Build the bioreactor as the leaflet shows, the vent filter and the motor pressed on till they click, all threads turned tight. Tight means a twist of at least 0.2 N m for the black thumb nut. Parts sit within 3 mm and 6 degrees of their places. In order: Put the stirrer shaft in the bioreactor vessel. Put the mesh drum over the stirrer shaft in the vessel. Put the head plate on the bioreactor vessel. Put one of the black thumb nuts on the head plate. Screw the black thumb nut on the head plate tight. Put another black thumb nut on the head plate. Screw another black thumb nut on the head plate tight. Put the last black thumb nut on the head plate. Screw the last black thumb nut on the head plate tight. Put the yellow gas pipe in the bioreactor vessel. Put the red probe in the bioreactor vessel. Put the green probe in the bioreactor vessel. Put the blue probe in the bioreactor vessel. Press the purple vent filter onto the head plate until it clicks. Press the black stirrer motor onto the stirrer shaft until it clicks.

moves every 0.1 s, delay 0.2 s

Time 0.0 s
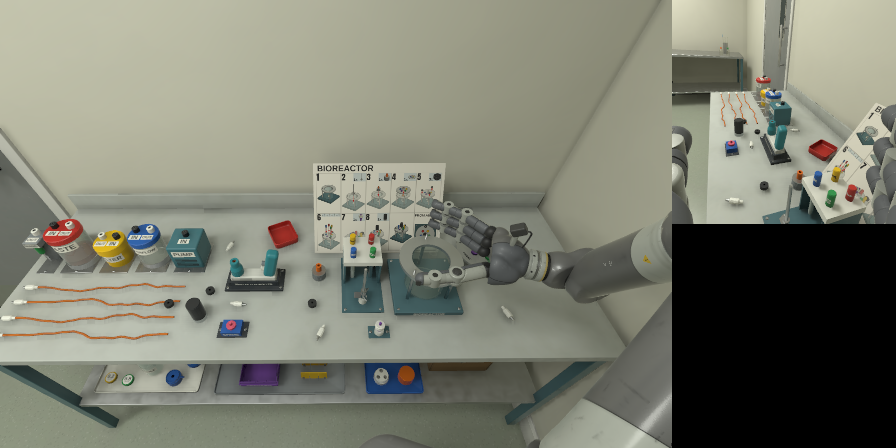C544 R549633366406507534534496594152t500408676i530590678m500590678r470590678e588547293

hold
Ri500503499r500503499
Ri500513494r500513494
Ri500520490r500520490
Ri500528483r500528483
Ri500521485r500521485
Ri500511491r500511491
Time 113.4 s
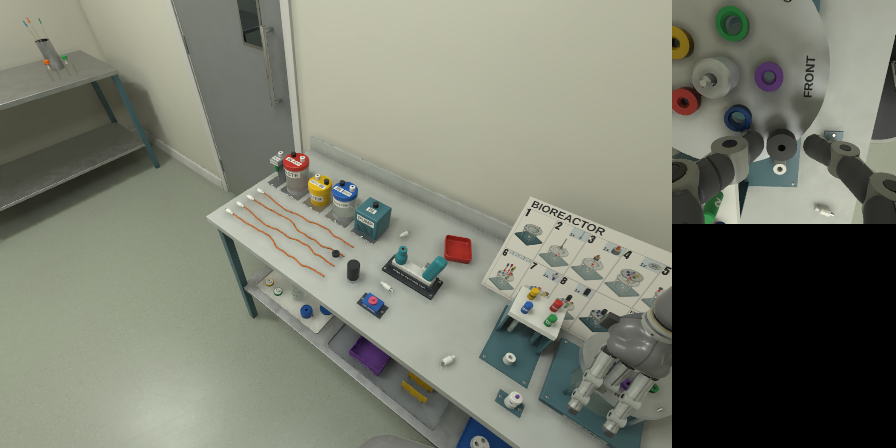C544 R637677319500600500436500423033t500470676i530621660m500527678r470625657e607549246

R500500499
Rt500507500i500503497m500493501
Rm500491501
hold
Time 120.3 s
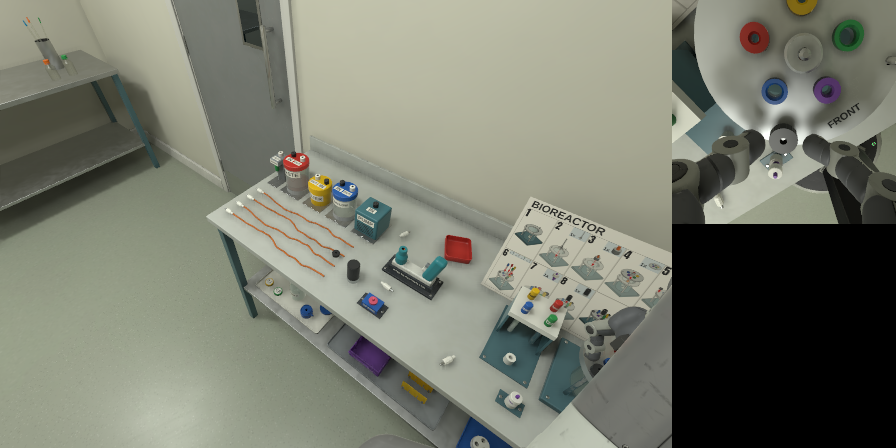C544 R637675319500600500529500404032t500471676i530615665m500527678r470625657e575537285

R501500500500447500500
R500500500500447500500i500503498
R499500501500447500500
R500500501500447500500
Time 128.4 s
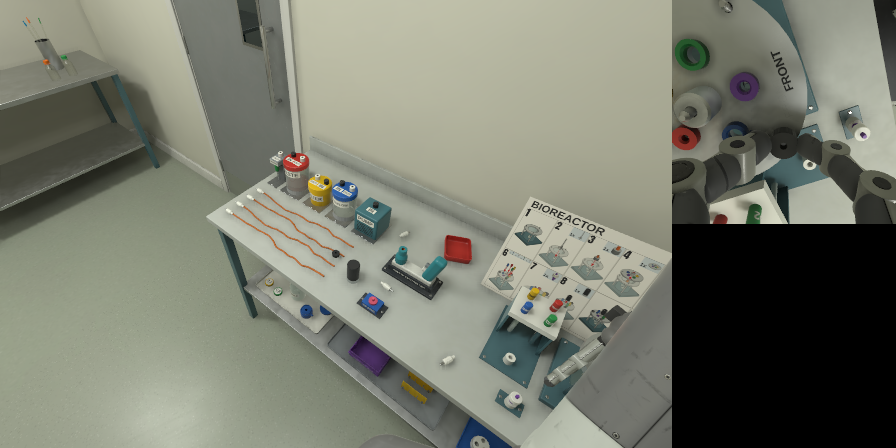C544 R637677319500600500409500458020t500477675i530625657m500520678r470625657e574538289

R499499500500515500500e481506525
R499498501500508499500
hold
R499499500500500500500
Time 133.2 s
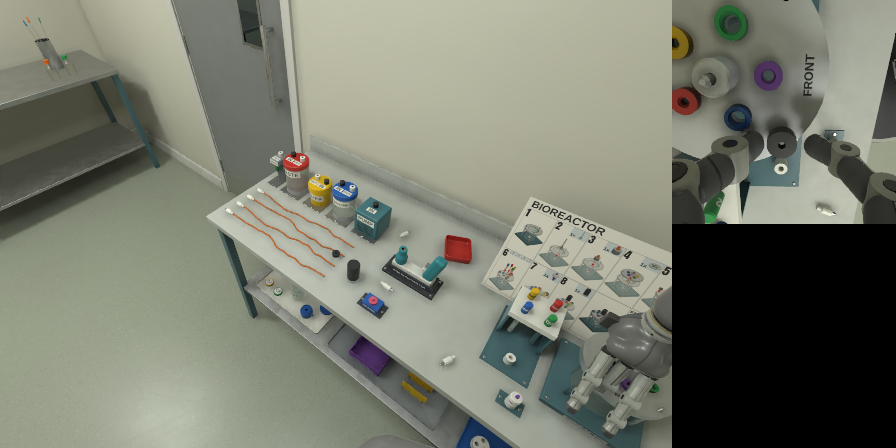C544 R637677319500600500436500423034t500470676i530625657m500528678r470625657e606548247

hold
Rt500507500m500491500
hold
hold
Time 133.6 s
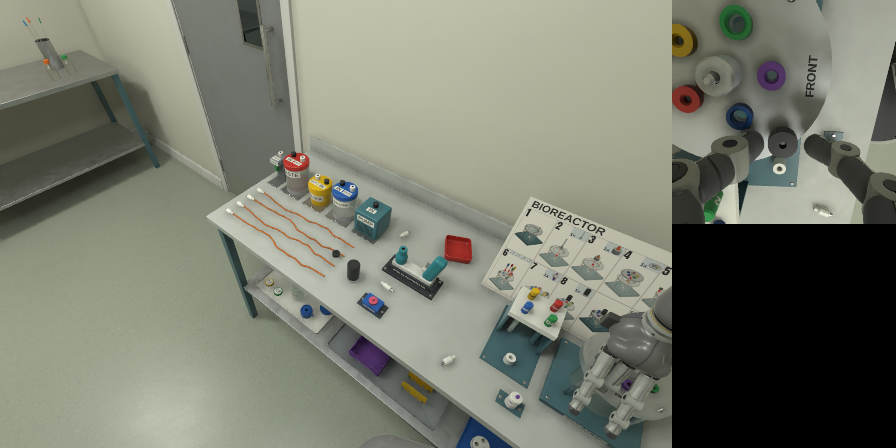C544 R637677319500600500437500423032t500471676i530625657m500526678r470625657e608549245

Rt500504499
Rt500506499m500495500
Rt500508498m500492499
Rt500509497m500490498
Rt500510497m500488497
Rt500511496m500487495
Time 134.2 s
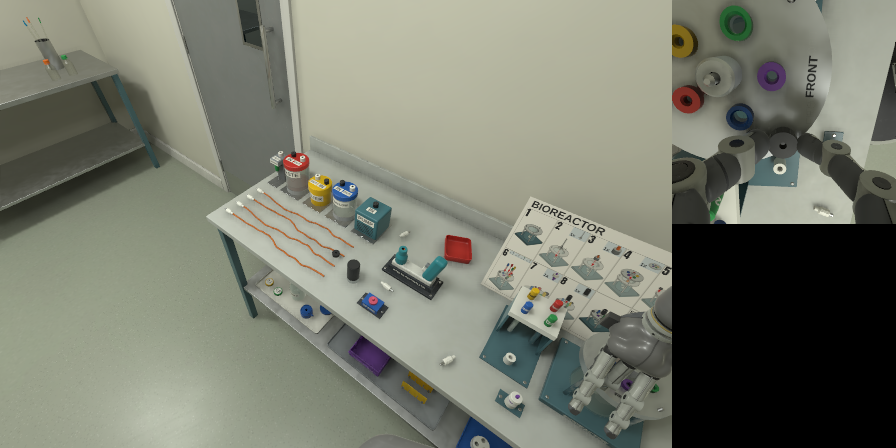C544 R637677319500600500437500423021t500476676i530625657m500520679r470625657e608549245

Rt500512496m500486494
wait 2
R499500500500522500500
R499500500500544500500
R499500500500550500500e485487517
R500500500500551500500
R500500500500552499500
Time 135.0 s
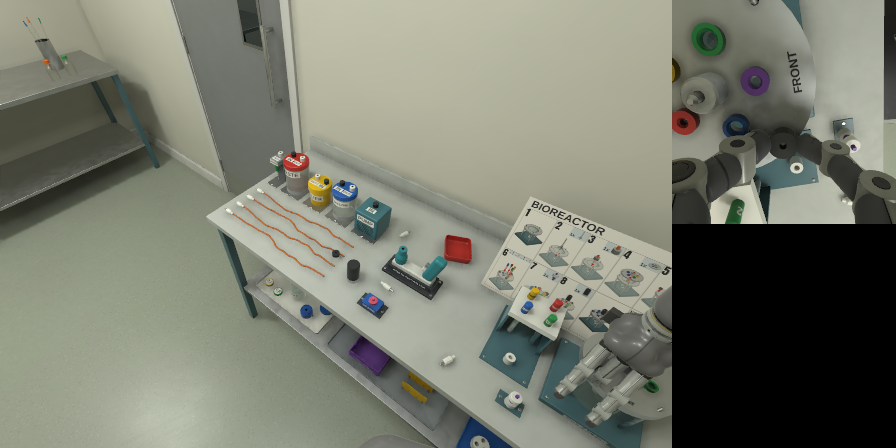C544 R637677319500600500415500448020t500476676i530625657m500520678r470625657e606548248

R500500500500552499500
R500499501500553500500
R500499501500554500500
R500500500500553500500
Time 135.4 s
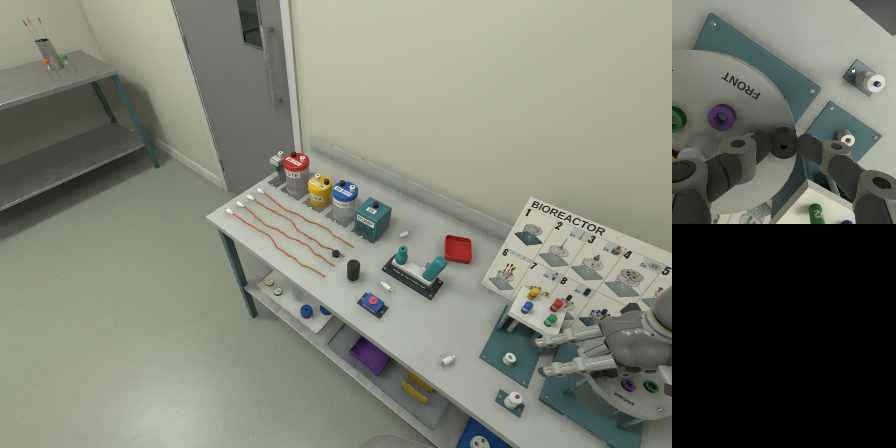C544 R637677319500600500406500535020t500477676i530625657m500520678r470625657e598542256

R500500501500553500500
R500499501500554499500
R500499500500553499500
R500499500500553500500
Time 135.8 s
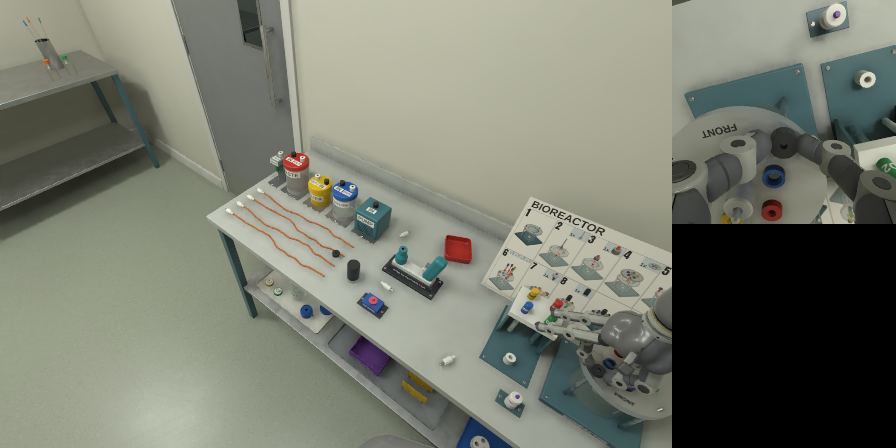C544 R637677319500600500454500589020t500477676i530625657m500520678r470625657e595540261

R501500500500553500500e494498509
R501500500500553500500
R501499500500554500500
R501499500500553500500
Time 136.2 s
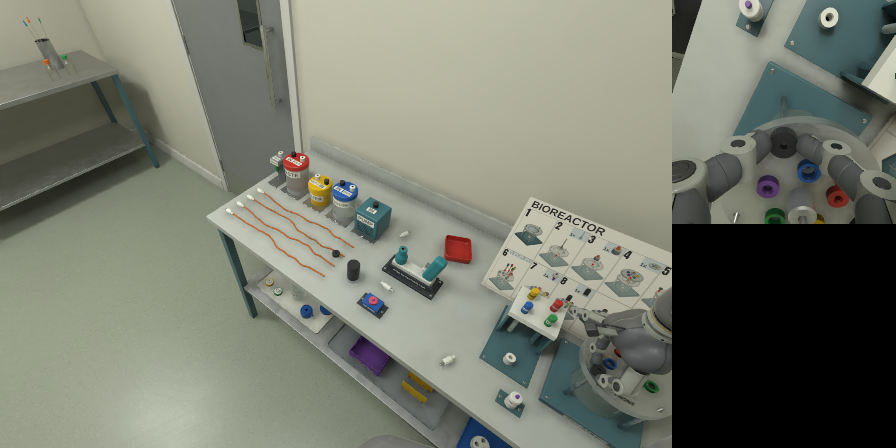C544 R637677319500600500534500594020t500477676i530625657m500520678r470625657e591539266

R501499500500553500500
R500499500500553500500
R500499500499553499500
R500499499499553499500e493499508
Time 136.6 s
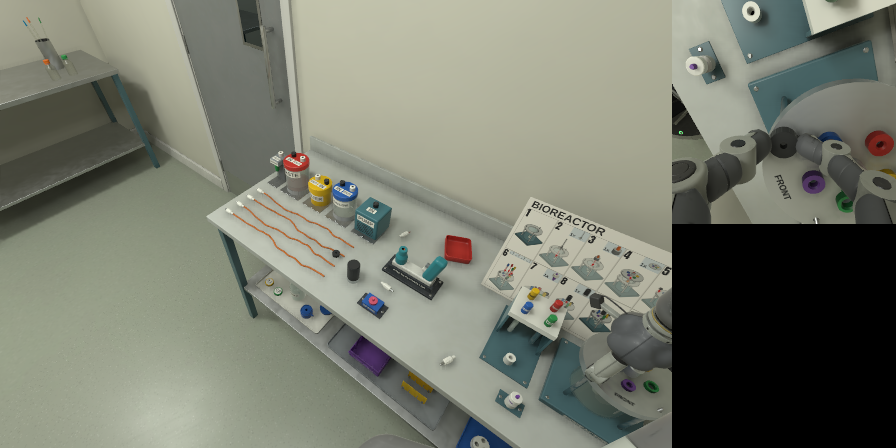C544 R637677319499600500593500538020t500477676i530625657m500520678r470625657e587538271

R500499499500554500500
R500499499500554500500
R500499500500553500500
R500499499500553500500
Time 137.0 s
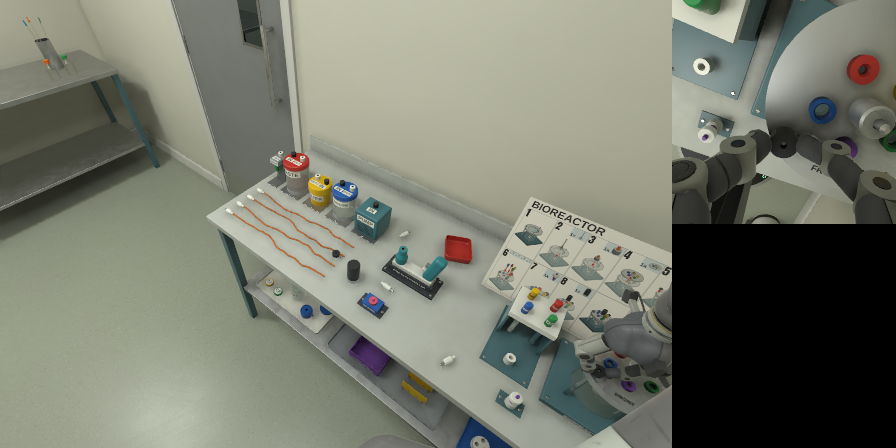C544 R637677319500600500585500448020t500477676i530625657m500520678r470625657e583537277

R500499499500553500500
R499499500500554500500
R499499499500554500500
R499499500499553500500e493500509
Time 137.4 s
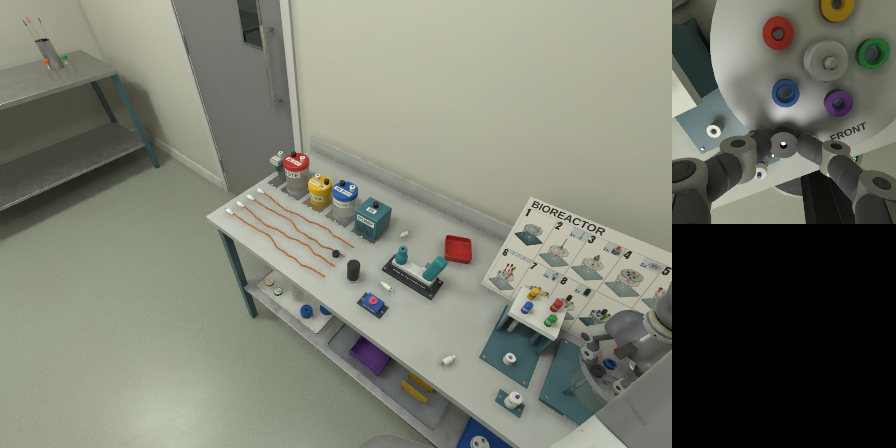C544 R637677319500600500519500402020t500477676i530625657m500520678r470625657e579537281

R499500500499553500500
R500500500500554500500
R499500500500548500500
R500500499499534500500t500500499m500497500
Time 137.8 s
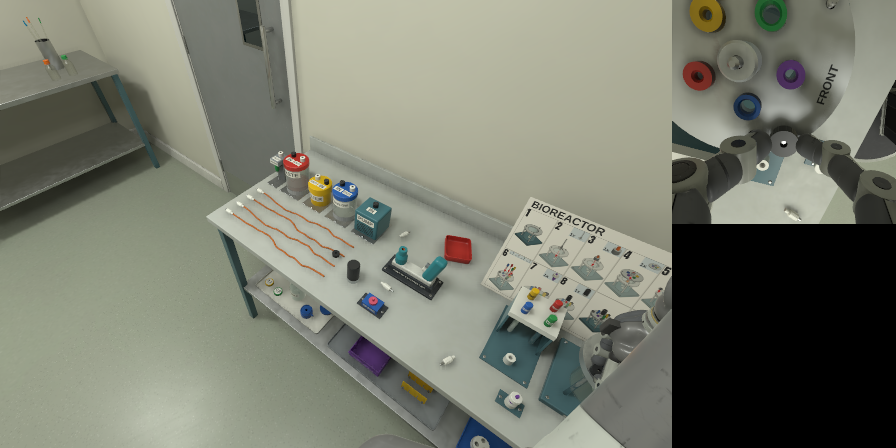C544 R637677319500600500449500414020t500477676i530625657m500520678r470625657e577538285

R501500498499523500500m500496499
R500500499500518500500m500494498
R499500500500517500500t500502499m500491497
R499501500500518500500t500504499m500490497e487505517
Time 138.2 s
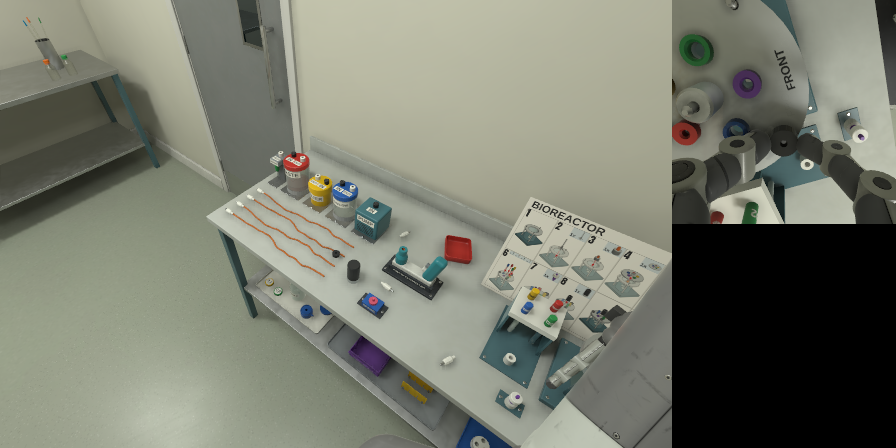C544 R637677319500600500411500455022t500476676i530625657m500521679r470625657e574538289

R500501500500516500500t500506499m500488496e482507525
R500500502500509499500
hold
hold
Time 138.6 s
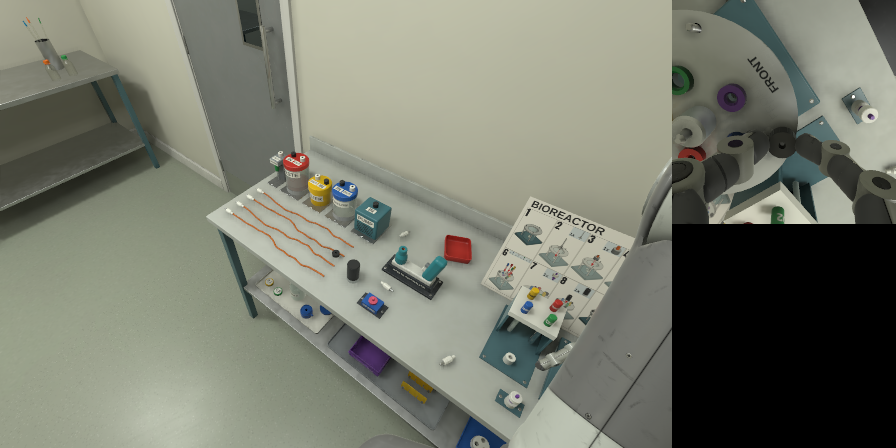C544 R637677319500600500402500480021t500475676i530625657m500520678r470625657e569540295

R500499500t500501500m500499500
R500499500500496500500t500501500e497502505
R500499500500482500500t500499500m500501500e498501504
R500499500499466500500t500498499m500501499
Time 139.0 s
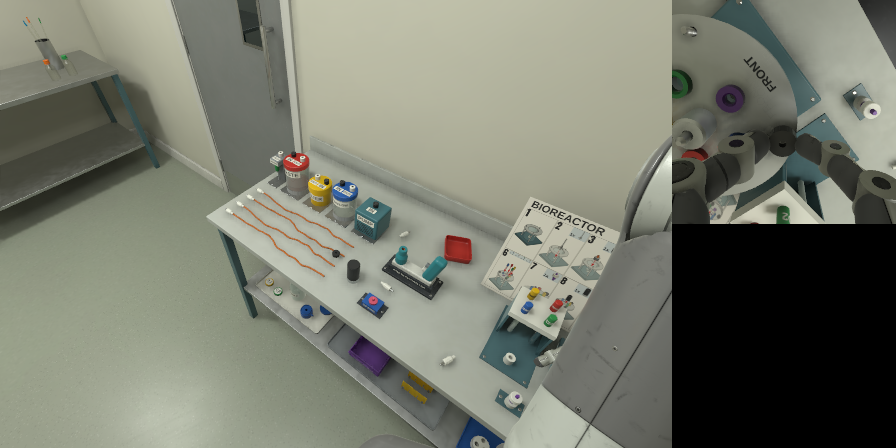C544 R637677319500600500402500482022t500475677i530625657m500521679r470625657e568540297

R500498499500457500500t500496499m500503499
R501497499500451501500t500494500m500506500
R501497500500446500500t500496500m500506500
R500497500500444500500t500498500
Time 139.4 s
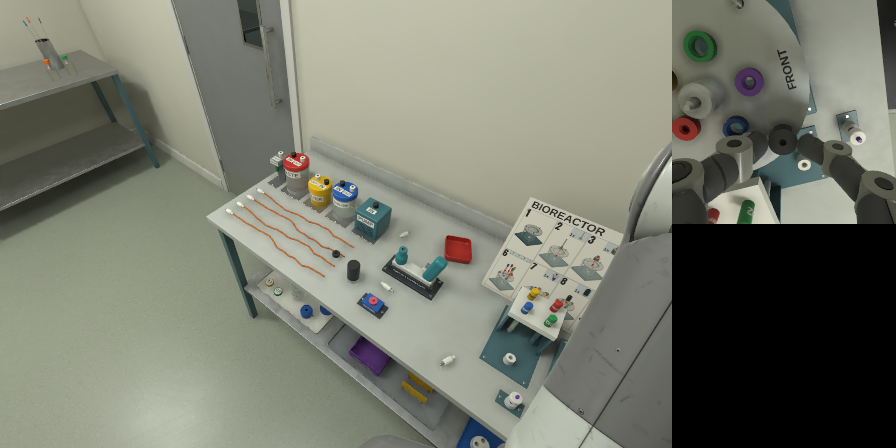C544 R637677319500600500419500441025t500473676i530625657m500522678r470625657e569539294

R500497500500445500500
R501499500500446500500
R501500500500447500500
R500500500500447501500
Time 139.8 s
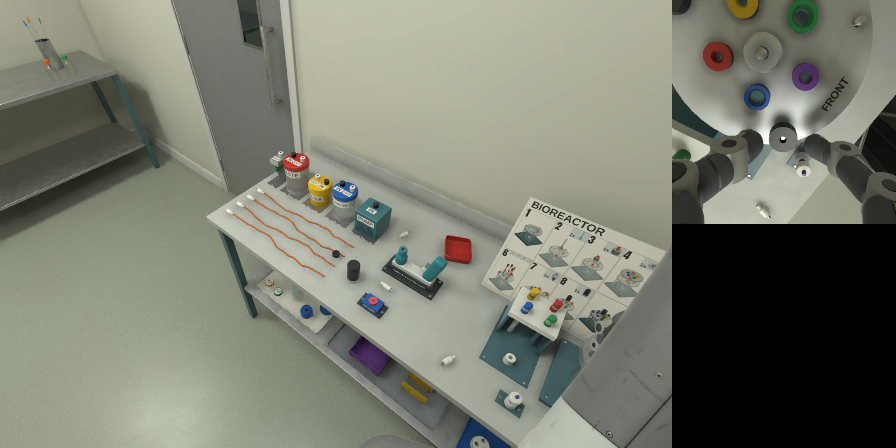C544 R637675319500600500491500400035t500470676i530625657m500528678r470625657e573538288

R500499500500447501500e510499486
R500500500501447500500
R501500500500447500500
R500500500499446499500
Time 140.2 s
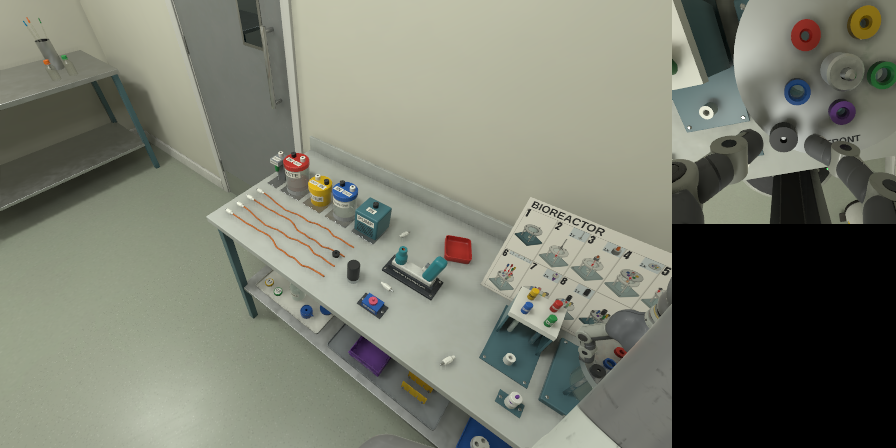C544 R637675319500600499568500426035t500470676i530625657m500528678r470625657e577537283

R499500501500445497500
R499502500501446497500
R499504499501447497500
R500505499501449497500
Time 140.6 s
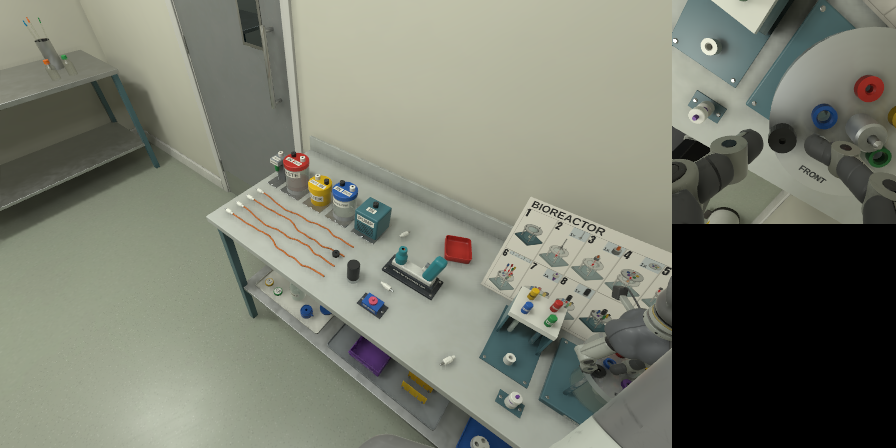C544 R637675319503600500600497502035t500470676i530625657m500528678r470625657e579536278

R500505499502451497500
R500504499502465498500
R500501500501485500500
hold
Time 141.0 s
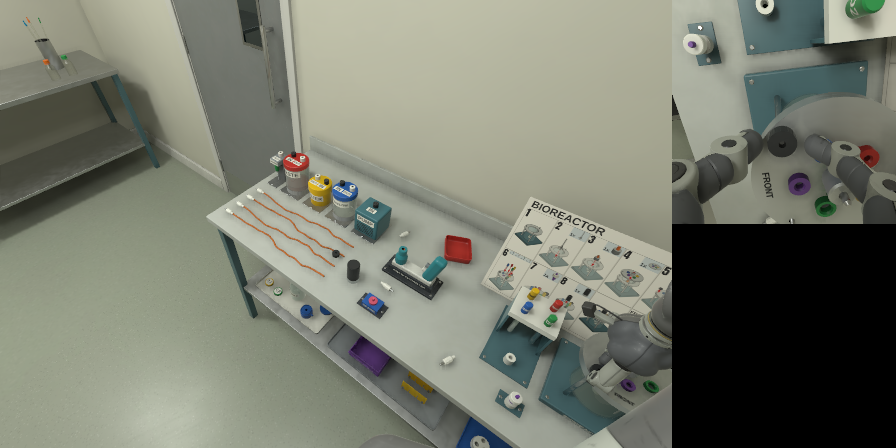C544 R637677319506600506563492577035t500470676i530625657m500528678r470625657e582536272

hold
Rt500501500m500499500
R500501499t500505500m500494500
R500502499
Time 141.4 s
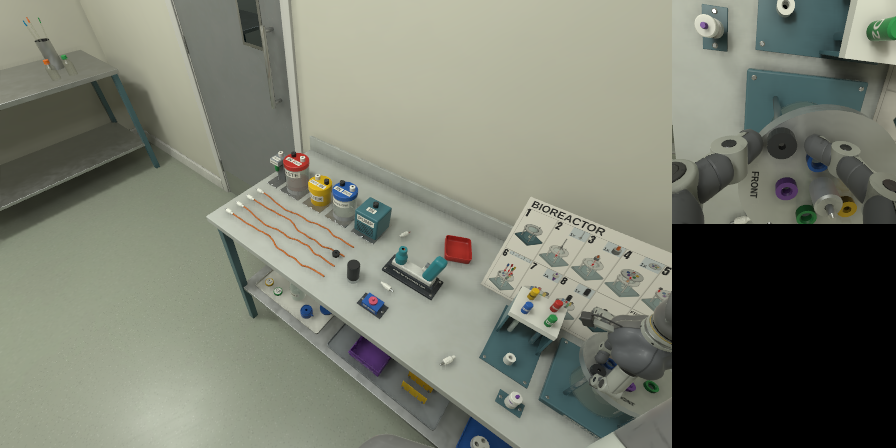C544 R637677319505600507558492581035t500470676i530625657m500528678r470625657e582536272

Rt500505500m500494500
Rt500505500m500494500
Rt500505500
Rt500510496i500497502m500483493r500498502
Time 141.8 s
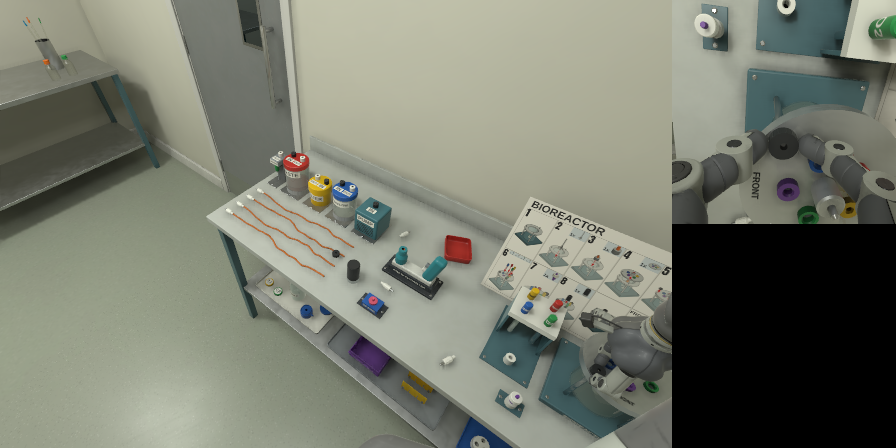C544 R637678319505600507558492581024t500475676i530625657m500522678r470625657e583536272

Rt500520491i500494505m500468484r500494505
Rt500522490i500493506m500465482r500491508
Rt500520491i500505496m500468484r500503497
hold
hold
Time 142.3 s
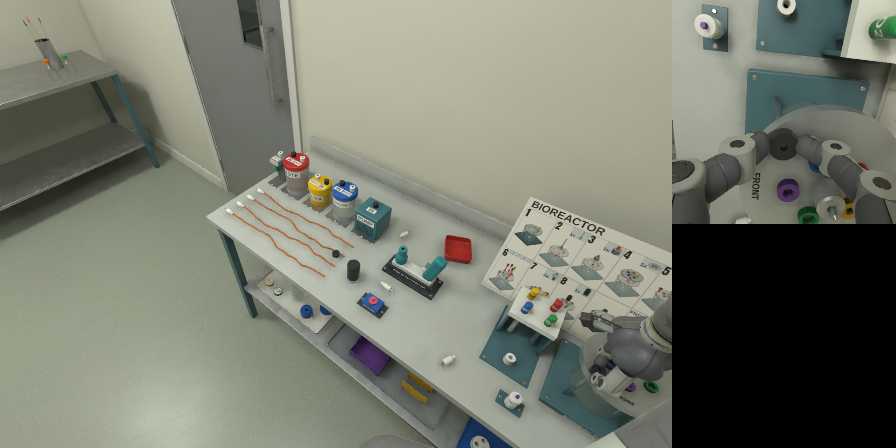C544 R637678319504600507558492581019t500477675i530619662m500519678r470619662e583536272

hold
hold
hold
hold
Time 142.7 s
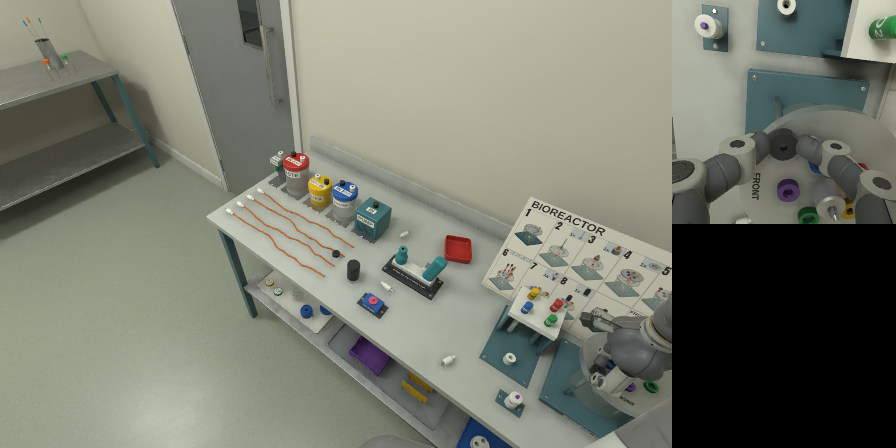C544 R637678319504600507558492581019t500477675i530626656m500519678r470626656e583536272

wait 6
R501498500
hold
hold
R500499499500519499500
R500499499500540499500
R500498500500534499500
R499499502500515500500
R499499502
